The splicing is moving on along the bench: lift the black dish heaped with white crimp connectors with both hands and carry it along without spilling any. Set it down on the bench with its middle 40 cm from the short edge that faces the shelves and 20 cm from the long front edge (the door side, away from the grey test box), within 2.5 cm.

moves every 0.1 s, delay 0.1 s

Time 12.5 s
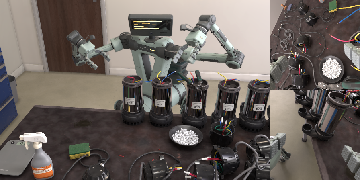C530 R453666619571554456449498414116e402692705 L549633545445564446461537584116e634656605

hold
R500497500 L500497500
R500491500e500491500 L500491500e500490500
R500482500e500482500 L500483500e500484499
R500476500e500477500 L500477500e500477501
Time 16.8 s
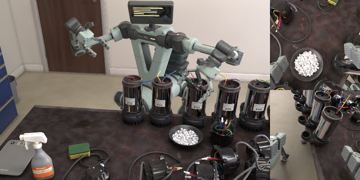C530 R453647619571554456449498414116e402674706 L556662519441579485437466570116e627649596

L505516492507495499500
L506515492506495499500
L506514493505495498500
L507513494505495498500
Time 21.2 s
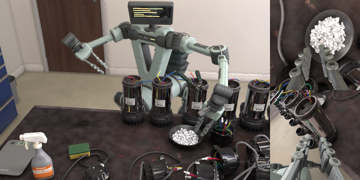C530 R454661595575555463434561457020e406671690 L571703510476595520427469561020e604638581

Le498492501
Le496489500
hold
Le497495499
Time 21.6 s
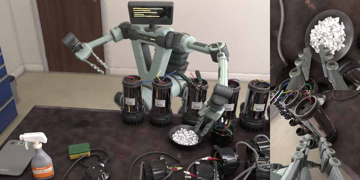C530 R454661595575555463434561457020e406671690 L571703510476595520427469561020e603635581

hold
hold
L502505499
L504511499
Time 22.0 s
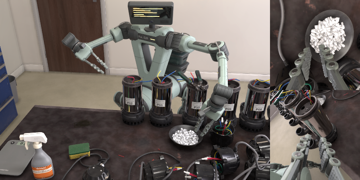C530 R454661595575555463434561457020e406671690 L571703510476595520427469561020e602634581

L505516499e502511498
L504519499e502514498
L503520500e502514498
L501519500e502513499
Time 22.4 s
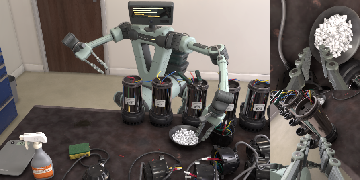C530 R454661595575555463434561457020e406671690 L573710510476595520427469561020e602638580

L499517501e502511499
L498514502e503509500
L498510502e504508501
L499506501
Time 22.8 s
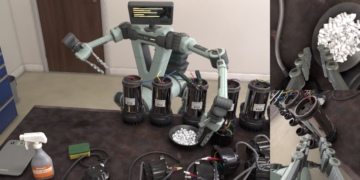C530 R454661595575555463434561457020e406671690 L572718510476595520427469561020e604644580

hold
L500501500
L500500500500500500487
hold
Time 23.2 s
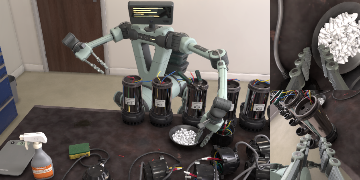C530 R454661595575555463434561457020e406671691 L572719510476595520427469561020e604645580

hold
hold
hold
hold
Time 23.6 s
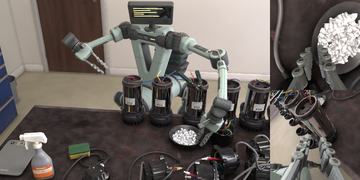C530 R454661595575555463434561457020e406671691 L572718510476595520427469561009e604645580

hold
hold
L500501500500500499497
hold
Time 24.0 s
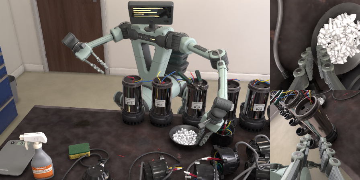C530 R454661595575555463434561457020e406671691 L572718510475595521427468560008e603645580

hold
hold
hold
hold
R501505493501501500500 L497502500
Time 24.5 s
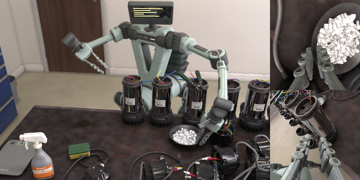C530 R454661595575555463434561457020e406671691 L572718511475595521427467560008e603645580

R503511484502502500500 L492502500
R506518474503504500500 L484502500499498499500
R507523467504506500500 L478502500499497499500
R507525463505508500500 L473502501498497498500
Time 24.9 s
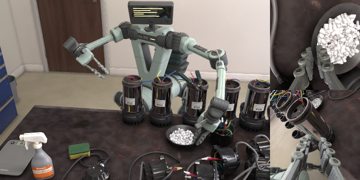C530 R456667586573556462432563463020e409672686 L567718511474594521426467559008e603645580

R508526462505509500500 L470502503498497498500
R509526462505510501500 L469502503499496499500
R510526463506510502500 L469502503499496499500
R512527465505510502500 L469502504499496498500
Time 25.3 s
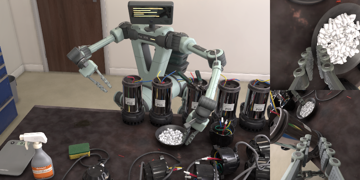C530 R461680568567561457427565479020e417672674 L552718512473594519423467554008e600644578

R515527467505511502500 L469502506499496498500
R517529468505511503500 L468502506498496499500
R519529468504510503500 L469502506498496499500
R521530469503509502500e524506480 L470502507499496498500
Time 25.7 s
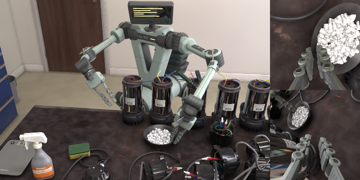C530 R468693553558567453423563496020e426672665 L539718515472595517420467550008e597643577

R522531471503509502500e525507481 L470502508499496498500
R521530474502508503500 L473503508499497498500e489493497
R519526476501506503500 L477503506499497499500
R515519482501505502500 L483502505
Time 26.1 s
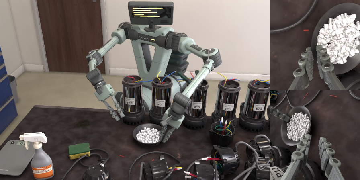C530 R478706542550570450421561506020e437674656 L527718518471594516417467545008e593641576

R510513488501504501500 L489502503499499498500
R504506495
R501502499 L498502501
L500502500
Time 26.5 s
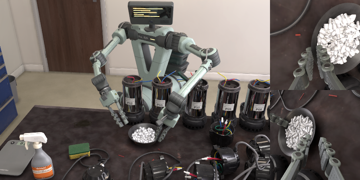C530 R480709539548571449421560510020e441674654 L524718519471594516417467544008e591641576

hold
R501501499
R504505496
R508509493
R510513491
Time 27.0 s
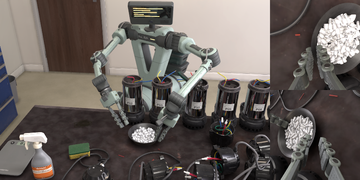C530 R482711537548571448421560509020e443674653 L524718519471594516417467544008e591641576

R511515490
R510515490
R509512491
R506509494
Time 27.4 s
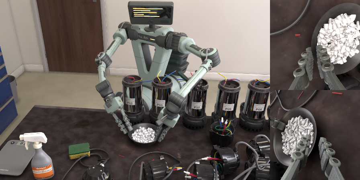C530 R487717533548571449421560509020e451674649 L524718519471594516417467544008e591641576

R504506496
R502503497
hold
hold
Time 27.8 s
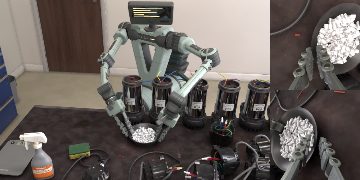C530 R488719532548571449421560509020e454674648 L524718519471594516417467544008e591641576

R499500500500500500480
hold
hold
hold
hold
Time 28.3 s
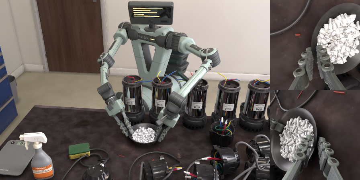C530 R488719532548571448421560509008e454674648 L524718519471594516417467544008e591641576

hold
hold
hold
hold
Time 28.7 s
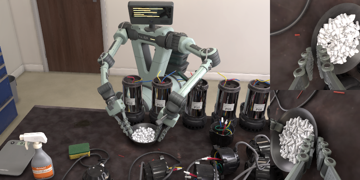C530 R488719532547572448420559510007e454674648 L524718519471594516417467544008e591641576

hold
R500499500 L501502499
R500496500 L501500499
R500491500 L501495499
R500486500 L502491500
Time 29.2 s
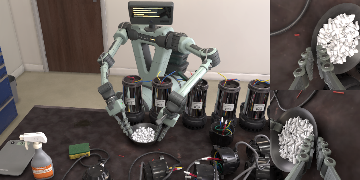C530 R488718532546572449420559510006e453673648 L524717519471594516417467544008e591640576

R499481501 L501486500
R497477501 L498484500
R492475501 L493482500
R487476502 L489483500
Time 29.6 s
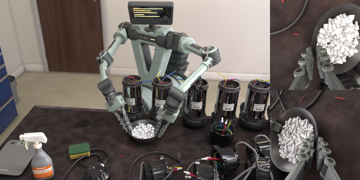C530 R487711532546572448419558510006e451669648 L523709519471594516417467544008e591638576

R480481502 L482487500
R474487503 L475493501498501498500
R470492505500501497500 L471498502
R469496506 L470502503
